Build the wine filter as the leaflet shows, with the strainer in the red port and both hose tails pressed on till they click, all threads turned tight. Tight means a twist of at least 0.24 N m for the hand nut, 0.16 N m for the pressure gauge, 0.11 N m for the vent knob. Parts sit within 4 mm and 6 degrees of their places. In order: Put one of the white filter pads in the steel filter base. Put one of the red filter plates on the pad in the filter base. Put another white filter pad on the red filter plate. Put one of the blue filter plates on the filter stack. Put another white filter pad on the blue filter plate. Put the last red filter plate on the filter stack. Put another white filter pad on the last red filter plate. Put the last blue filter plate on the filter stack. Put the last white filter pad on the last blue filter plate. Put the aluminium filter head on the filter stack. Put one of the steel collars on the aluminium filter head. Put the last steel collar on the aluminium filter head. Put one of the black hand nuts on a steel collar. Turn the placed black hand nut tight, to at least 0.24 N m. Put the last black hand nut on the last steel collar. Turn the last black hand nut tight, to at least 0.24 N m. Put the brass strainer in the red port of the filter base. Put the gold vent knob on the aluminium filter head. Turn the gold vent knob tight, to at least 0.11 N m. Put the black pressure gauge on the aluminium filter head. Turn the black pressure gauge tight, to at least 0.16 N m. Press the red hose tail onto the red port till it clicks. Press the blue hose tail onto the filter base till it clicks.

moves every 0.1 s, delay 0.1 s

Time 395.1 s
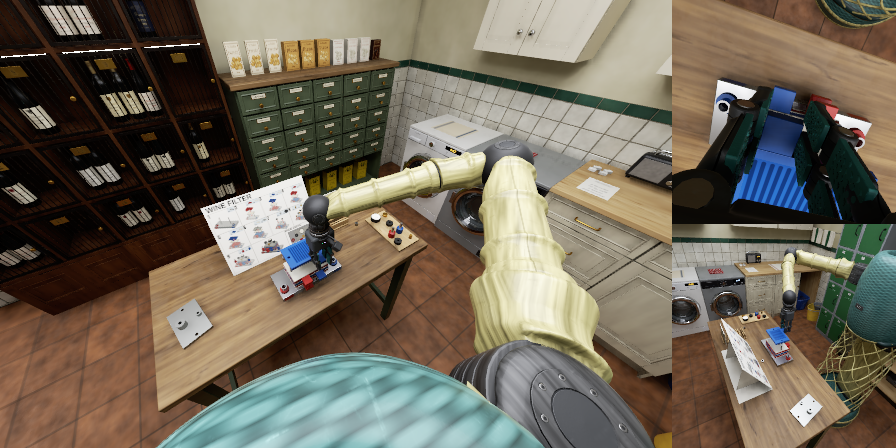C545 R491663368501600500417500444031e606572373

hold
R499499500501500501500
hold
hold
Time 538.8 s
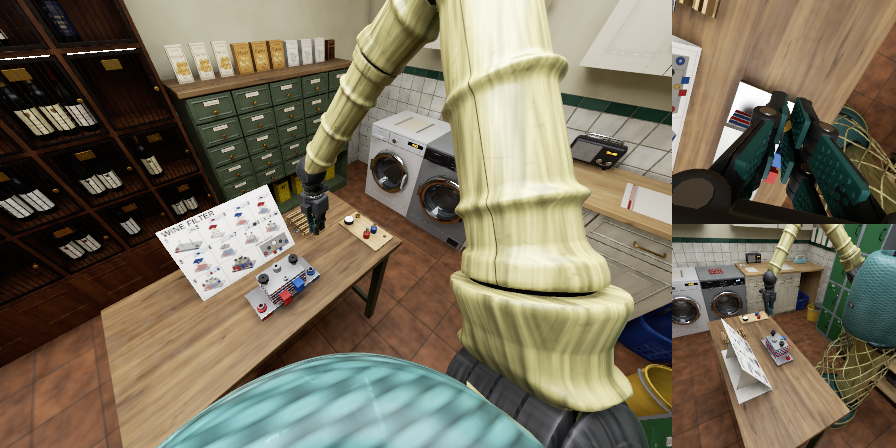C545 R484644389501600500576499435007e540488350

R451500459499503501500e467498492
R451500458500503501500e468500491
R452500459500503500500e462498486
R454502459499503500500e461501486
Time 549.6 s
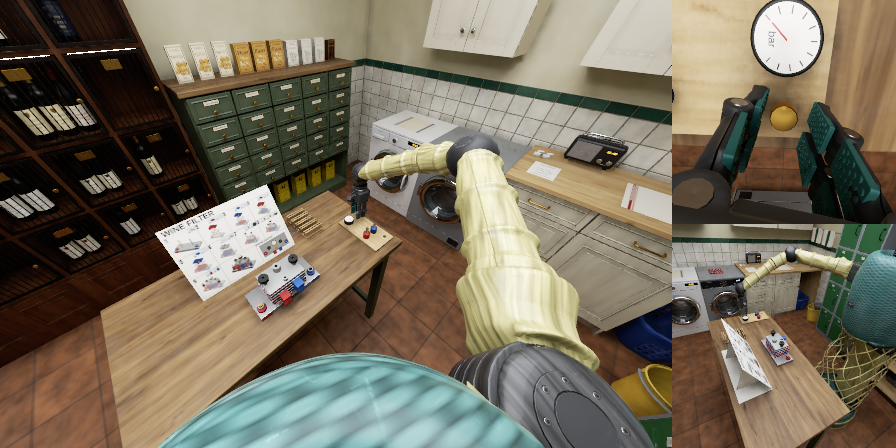C545 R532693464501600500454501589038e589571379

R499505499
hold
hold
R499499500500500500478
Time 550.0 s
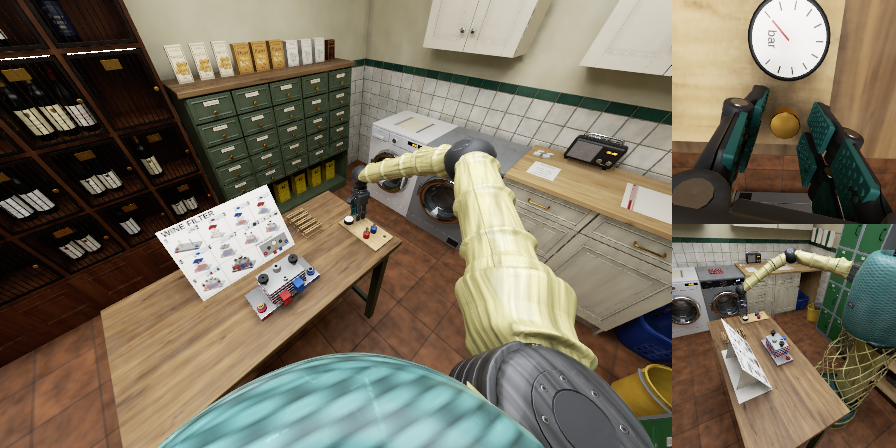C545 R532695464501600500454501589038e588573380

hold
hold
hold
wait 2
R500496499500500500490
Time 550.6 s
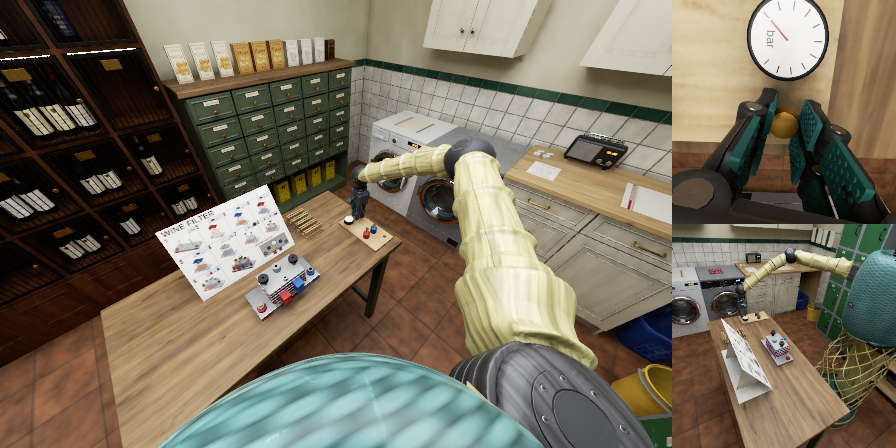C545 R532695464501600500454501589022e588573380

R500492499
R499485499
R499479497500498500500
R497473489500494500500e511477494
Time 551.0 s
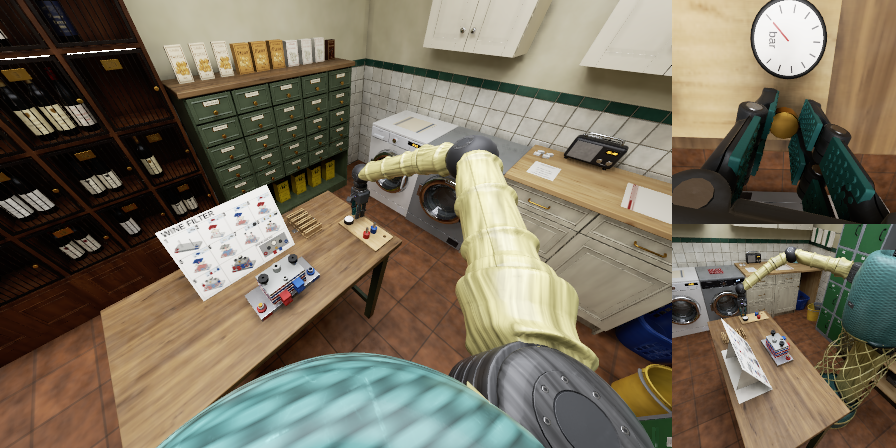C545 R532692464501600500454501589022e589571379

R495469478500490500500
R492466465499484500500
R490467455499479500500
R489467449499476500500
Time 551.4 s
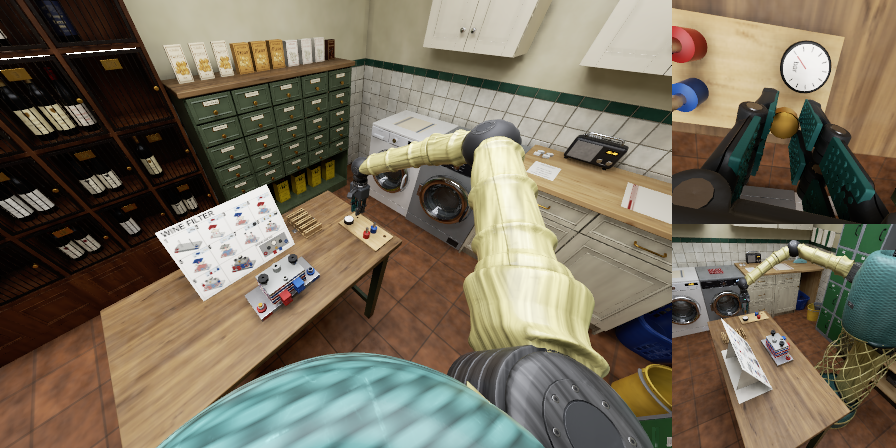C545 R530679455501600500441500581022e596560376

R487467446499474500500
R486467446499474500500
R485469445499473499500
R480475446499471499500
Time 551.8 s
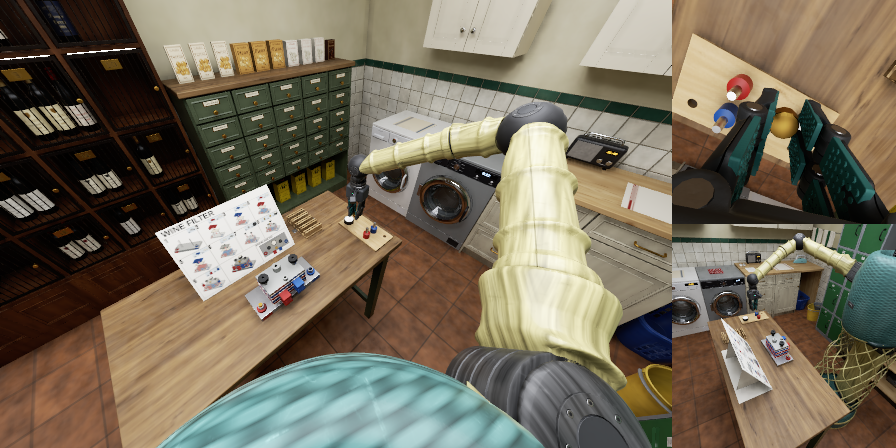C545 R524665433500600501416499554022e608549369

R474482447498469500500
R467489449498467500500
R462495450499465500500
R458499450499463500500
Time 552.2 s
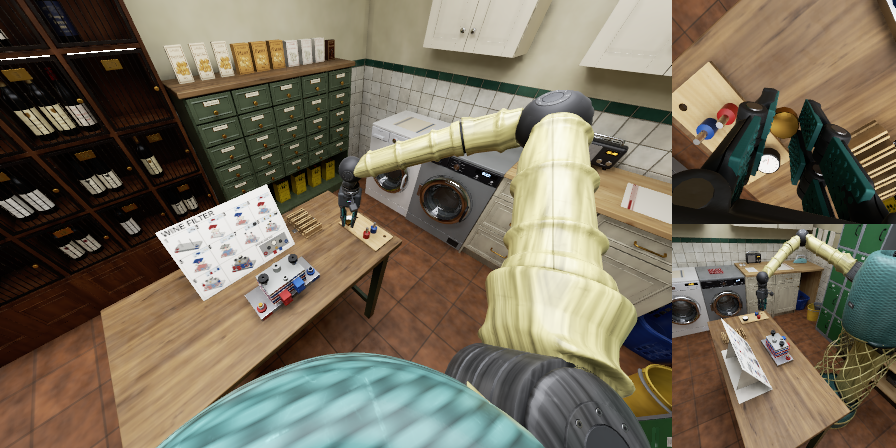C545 R514657411500600501401500512022e610544366

R457500450499463500500
R457500450500463500500
R458499450500464500500
R458499450499464500500
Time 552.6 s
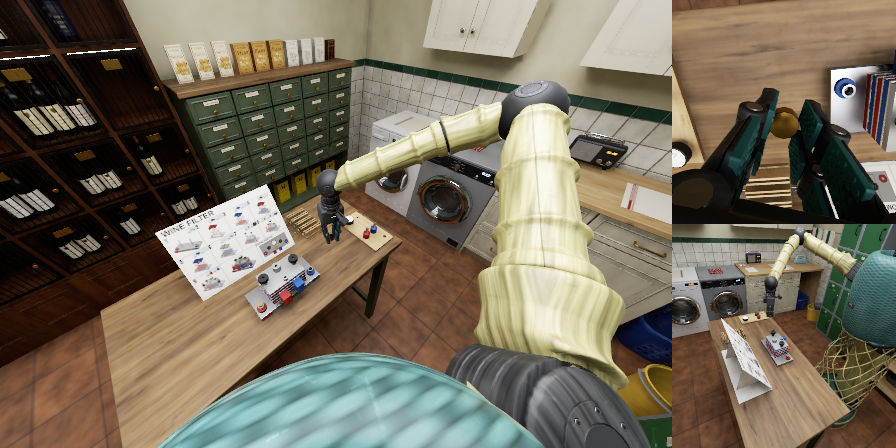C545 R497657390500600501409501458022e599541371

R458500450499463500500
R456503454499464501500
R455506459500466501500
R456509468500469500500e451507512
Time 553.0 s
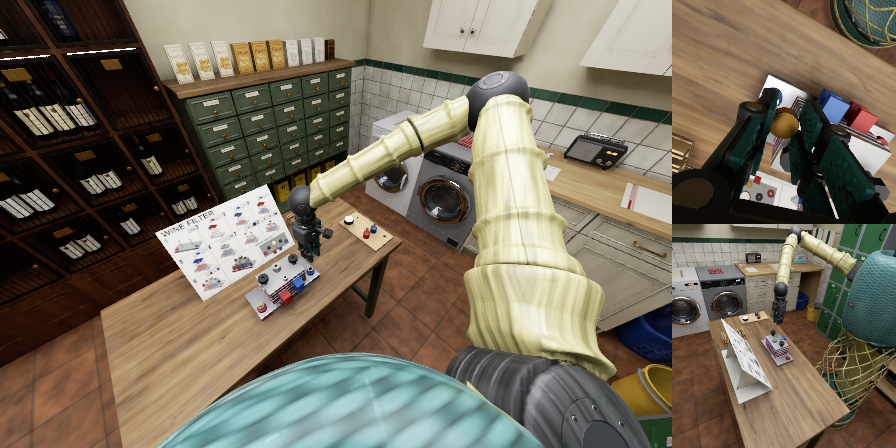C545 R479657370501600500444501417022e581538376

R459511477499474500500
R468511487499482501500
R479509493500489501500
R489504497500494501500
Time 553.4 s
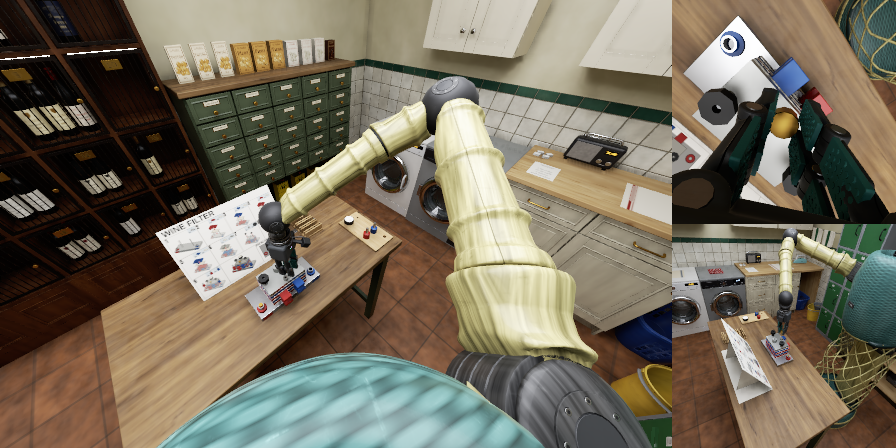C545 R462662359501600500479500402022e562542380

R495502499
hold
R499500500500500500500
hold
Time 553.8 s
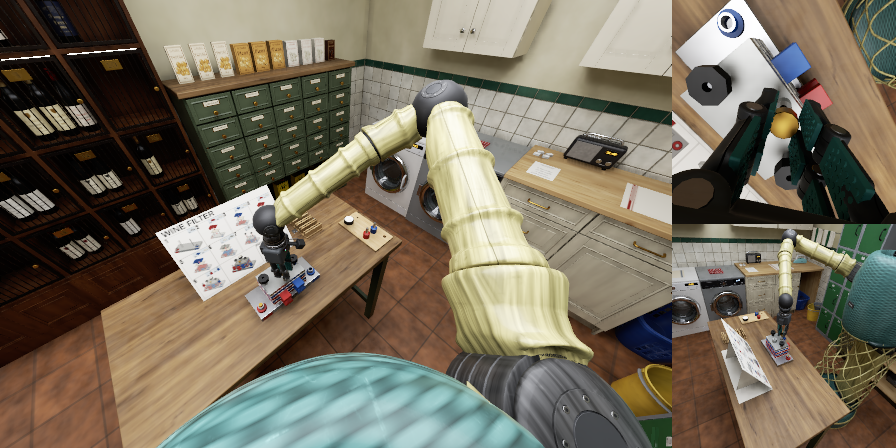C545 R459663358500600500485500401022e558543380

hold
hold
hold
R501500500
hold
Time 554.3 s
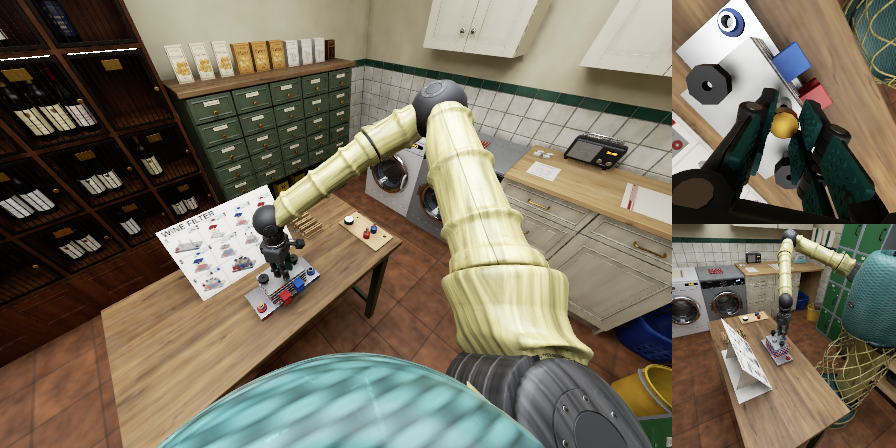C545 R458663358500600500485500401022e558543380

R501500500
R500500500
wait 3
R500501500
R499503500
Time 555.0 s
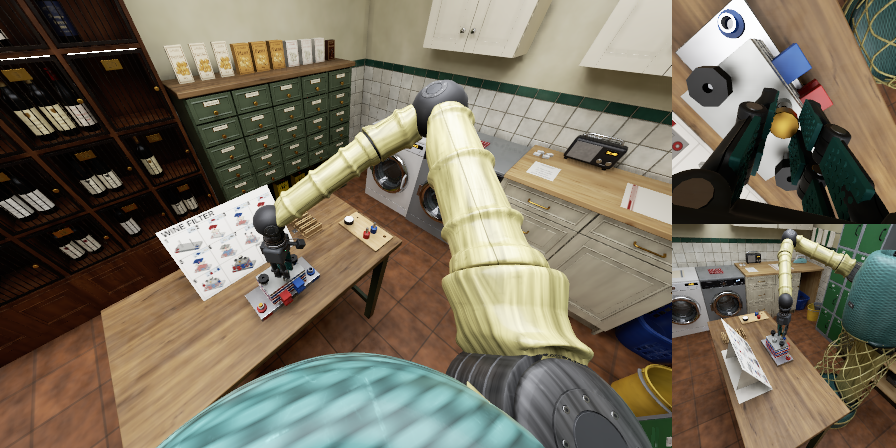C545 R459663358500600500485500401022e559543380

R499504499
R499506499501500501500
R500507500
R500506500
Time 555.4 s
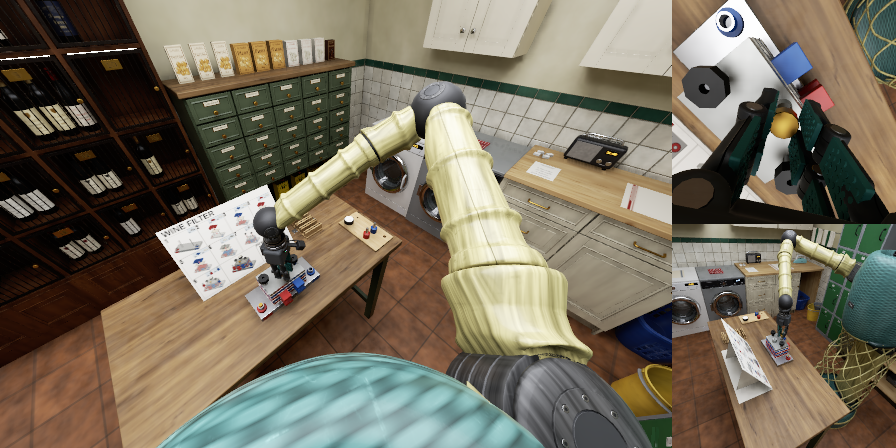C545 R459665358500600500485500401022e558544381

R500505500
R500504500
hold
R500501500
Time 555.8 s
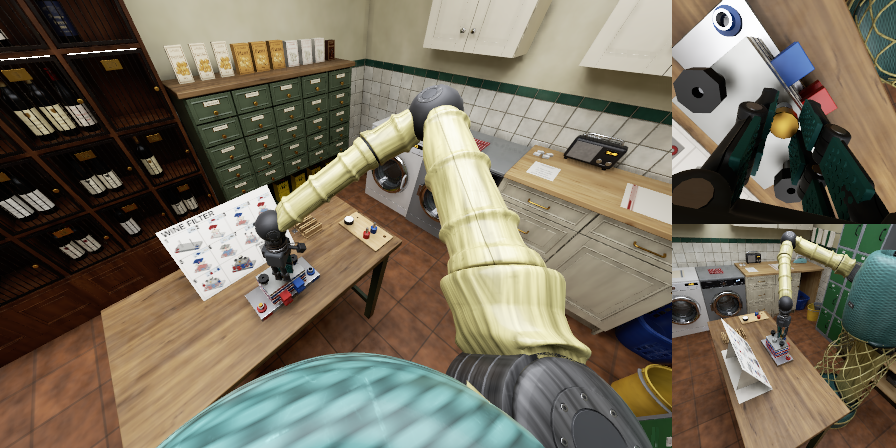C545 R459668358499600500485500401022e558545381

hold
hold
R500501500500521500500
R500501500500543500500
R500501500500551500500
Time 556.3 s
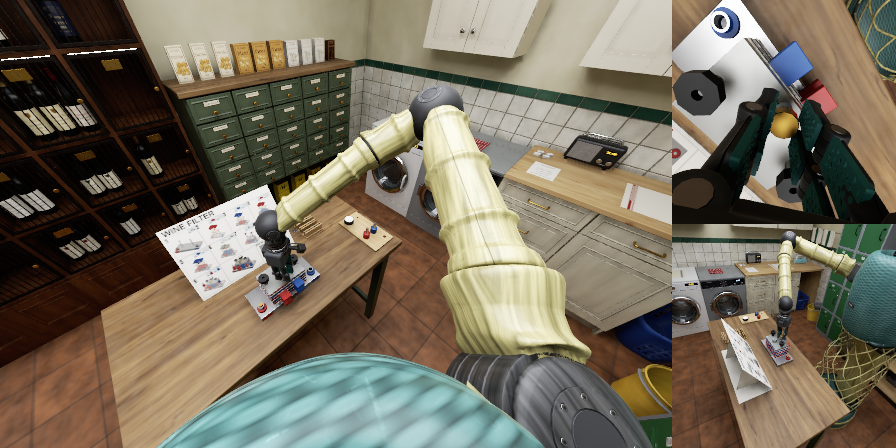C545 R459668358499600500474500404022e557545381

R500501500500552500500e499501500
R500501500500552500500
R500501500499553500500
R500501500499552500500
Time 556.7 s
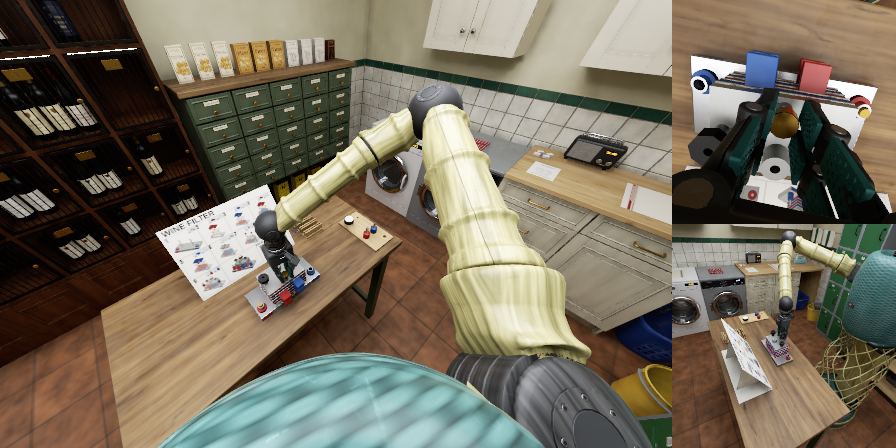C545 R459667358500600501414500449022e557544381

R500501500500552500500
R500501500500552500500e498502500
R499501500500552500500
R499501500500552500500
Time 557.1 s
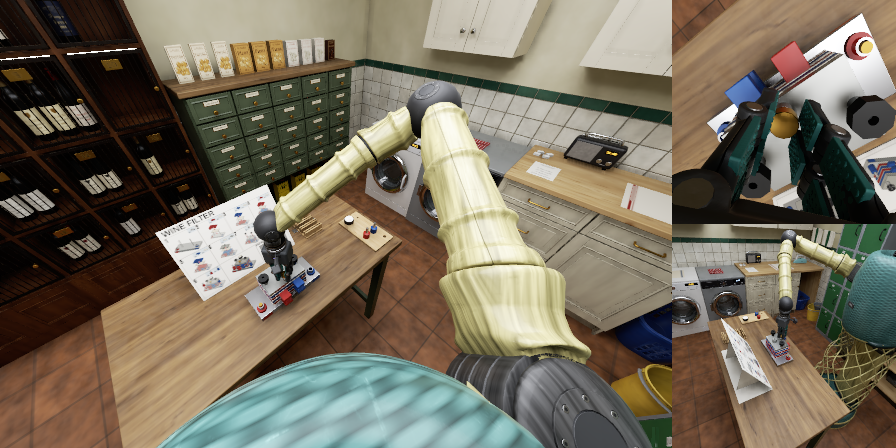C545 R459667358501600501403500523022e556544381

R499501500500552500500
R499501500500553500500
R499501500500553501500e502503501
R499501500500552501500
